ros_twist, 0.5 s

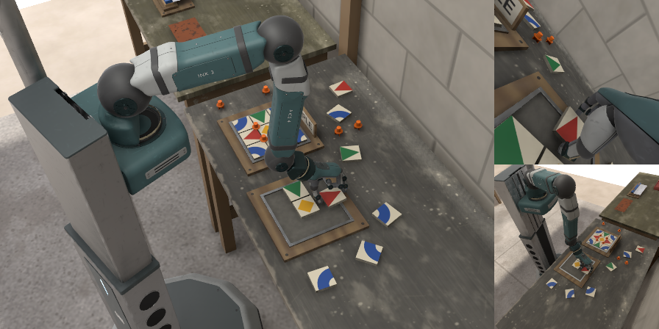R 448 -250 31, 4 -23 -97, 93 -34 12, 39, tips 14 10 124, 15 84 125, 6 45 63. Base. Camera -341 -928 1340, 40 53 -75, 74 -67 -7

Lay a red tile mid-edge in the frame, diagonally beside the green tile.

twist: {linear: {x: -0.009, y: 0.004, z: 0.010}, angular: {x: 0.20, y: 0.36, z: 0.03}}
gripper: {position: 0.041}
thumb: {thumb_x: 0.000, thumb_y: 0.000, thumb_z: 0.000}
index: {index_x: 0.000, index_y: 0.000, index_z: 0.000}
middle: {middle_x: 0.000, middle_y: -0.003, middle_z: 0.017}
cmd_vel: {linear: {x: 0.000, y: 0.000}, angular: {z: 0.000}}
